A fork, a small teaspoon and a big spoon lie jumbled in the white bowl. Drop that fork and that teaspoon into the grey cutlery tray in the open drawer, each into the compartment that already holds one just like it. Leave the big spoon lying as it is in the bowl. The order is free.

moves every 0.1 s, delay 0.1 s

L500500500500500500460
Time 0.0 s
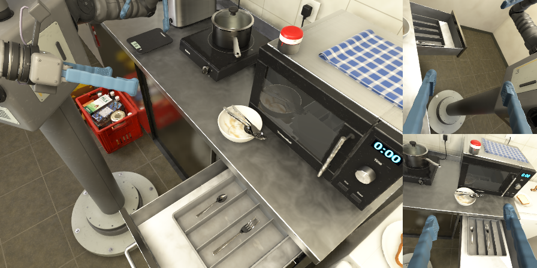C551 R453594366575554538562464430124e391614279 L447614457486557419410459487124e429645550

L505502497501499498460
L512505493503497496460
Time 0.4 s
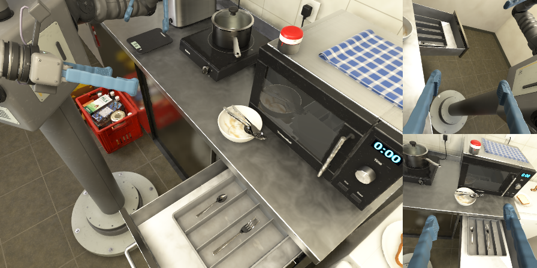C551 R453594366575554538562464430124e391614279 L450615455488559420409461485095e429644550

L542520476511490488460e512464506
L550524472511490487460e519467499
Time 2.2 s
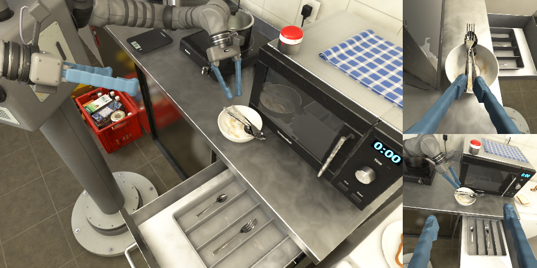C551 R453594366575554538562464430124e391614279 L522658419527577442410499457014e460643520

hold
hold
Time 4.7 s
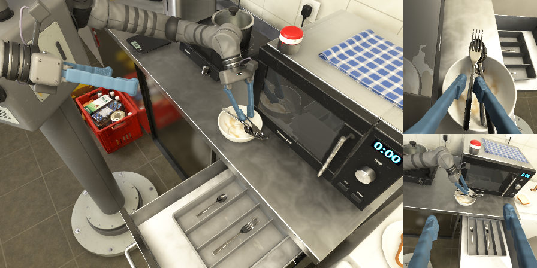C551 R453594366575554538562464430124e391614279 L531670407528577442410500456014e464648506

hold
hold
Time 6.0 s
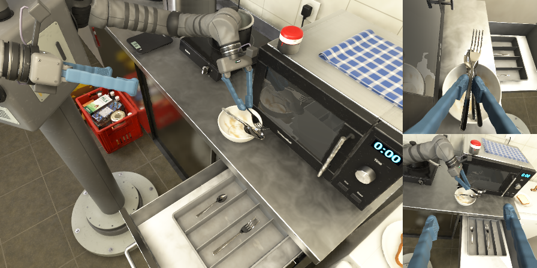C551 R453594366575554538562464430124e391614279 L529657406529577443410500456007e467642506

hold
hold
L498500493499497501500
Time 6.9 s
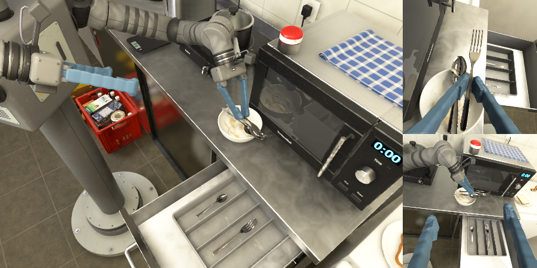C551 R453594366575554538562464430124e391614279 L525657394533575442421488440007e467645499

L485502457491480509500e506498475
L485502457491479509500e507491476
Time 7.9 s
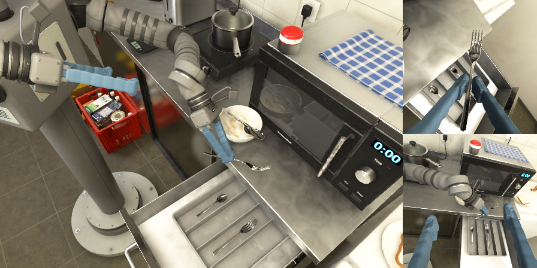C551 R453594366575554538562464430124e391614279 L514664359547570447473454415007e472640475

L482537447490480509500e500478450
L483542449491480509500e496480448
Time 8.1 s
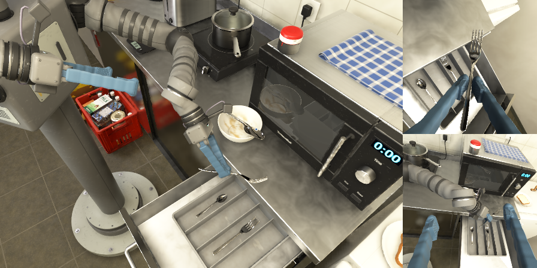C551 R453594366575554538562464430124e391614279 L511669350550570449486448416007e473637467

L486544452491480509500e491485446
L489543457491480510500e486492447
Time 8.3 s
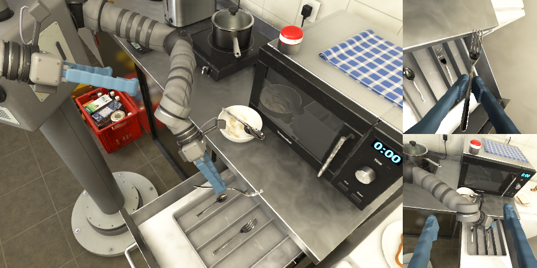C551 R453594366575554538562464430124e391614279 L509674343551570450495444417007e473634459

L492541463490479510500e483498450
L496539469490479510500e481502455
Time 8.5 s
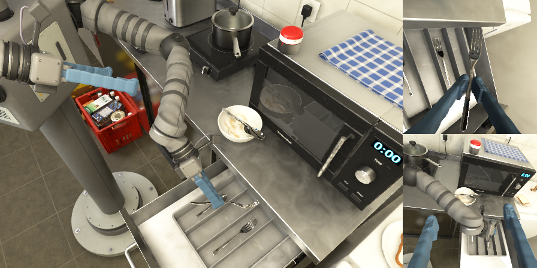C551 R453594366575554538562464430124e391614279 L507683334554570453511439421007e471632450

L500537475491479510500e480503459
L506533482491480510500e482501466
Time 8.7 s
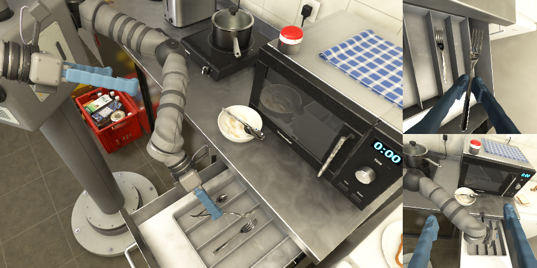C551 R453594366575554538562464430124e391614279 L506690329555571456524436427007e468632442

L511528490491480510500e485499472
L516523497491479509500e488496479
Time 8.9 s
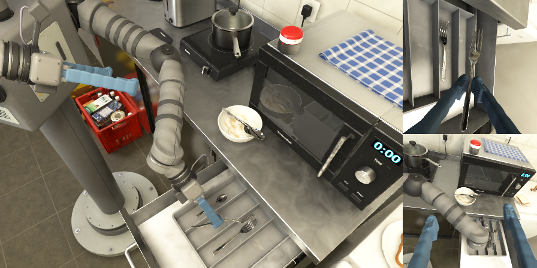C551 R453594366575554538562464430124e391614279 L507696326556572459536434434007e465633435

L519520502491479509500e490496482
L519518504491480509500e491497485
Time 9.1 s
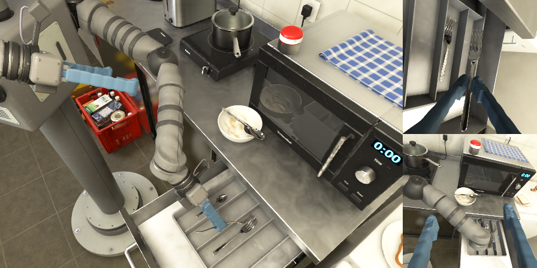C551 R453594366575554538562464430124e391614279 L510699325557573462547433442007e463632432

L518519504491482508500e490501486
L518526503494487506500
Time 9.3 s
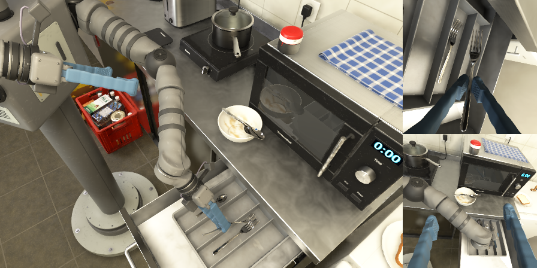C551 R453594366575554538562464430124e391614279 L513703326557574464556433452007e461632429

L517534502
L515537501
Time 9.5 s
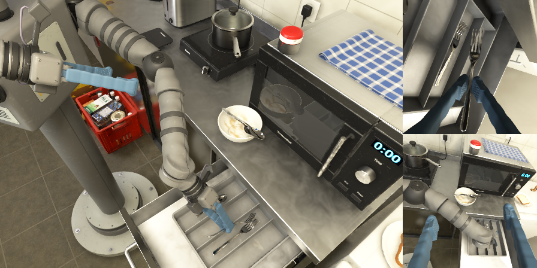C551 R453594366575554538562464430124e391614279 L516707327557575466562433459007e459632426

L510534500
L507528500
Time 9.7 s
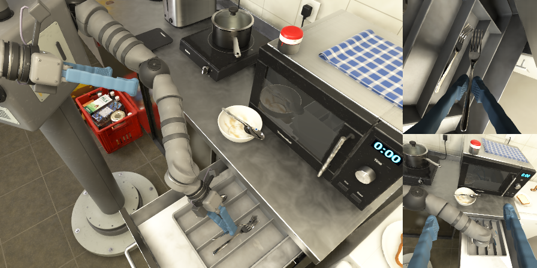C551 R453594366575554538562464430124e391614279 L519713327557575467563434460007e456637424

L504522500
L502514500
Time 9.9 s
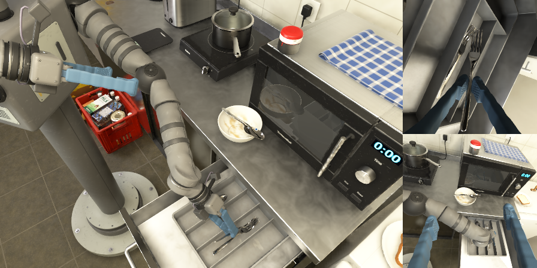C551 R453594366575554538562464430124e391614279 L520718327557575467563434460007e453640422

hold
hold
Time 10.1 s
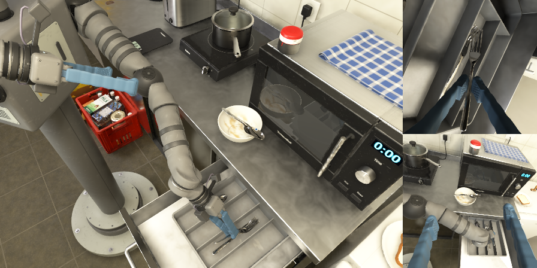C551 R453594366575554538562464430124e391614279 L520720327558575466563433459007e451642420

hold
hold
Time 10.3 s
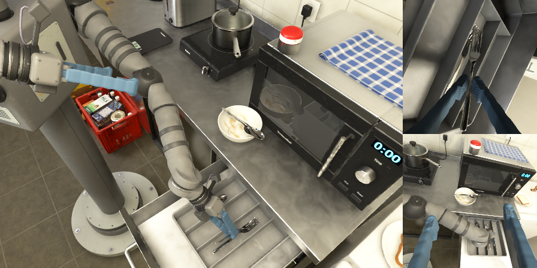C551 R453594366575554538562464430124e391614279 L520720327558575466563433459007e450642420

L500500500500500500513
hold
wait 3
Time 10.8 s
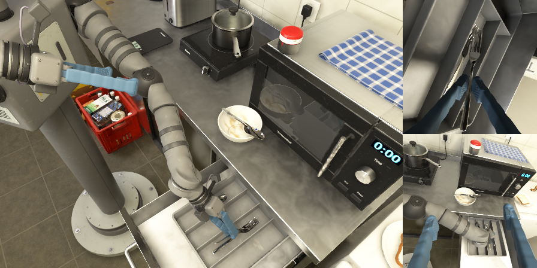C551 R453594366575554538562464430124e391614279 L520720327558575467563433459007e450642420

hold
hold
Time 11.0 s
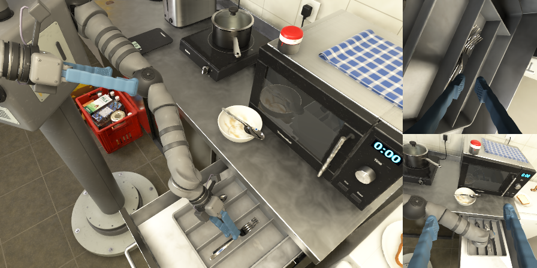C551 R453594366575554538562464430124e391614279 L520720327558575467563433459020e450642420

hold
hold
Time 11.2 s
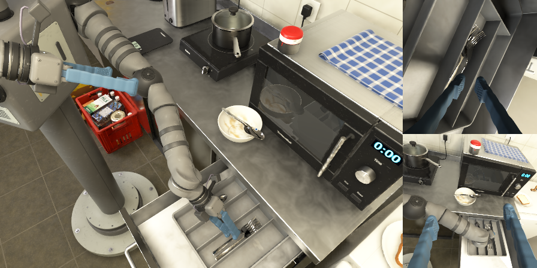C551 R453594366575554538562464430124e391614279 L520720327558575466563433459020e450642420

L495491502
L490480505
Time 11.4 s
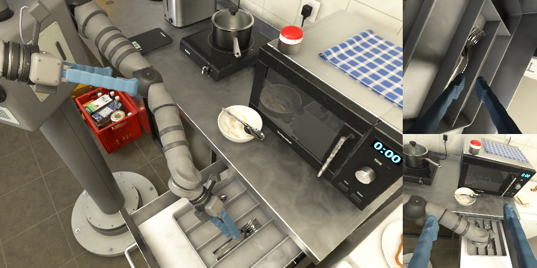C551 R453594366575554538562464430124e391614279 L520720327558575466563433459020e450642420

L489464506
L492452507500501500495
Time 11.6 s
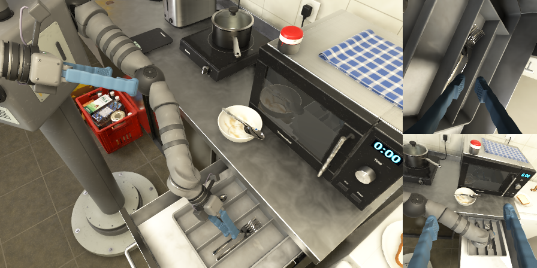C551 R453594366575554538562464430124e391614279 L519718327558574466563433460020e453641422

L497445516502504498500
L501442529505508495500e537453541
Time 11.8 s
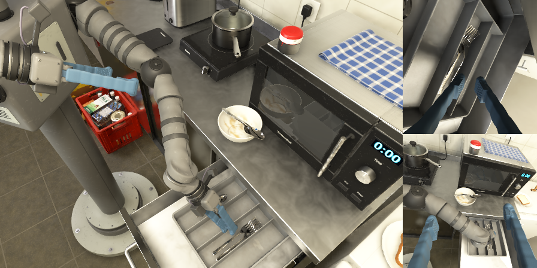C551 R453594366575554538562464430124e391614279 L517711328558574466562433459020e458636427

L505443541507512492500e538450551
L507445547508513491500e534449555
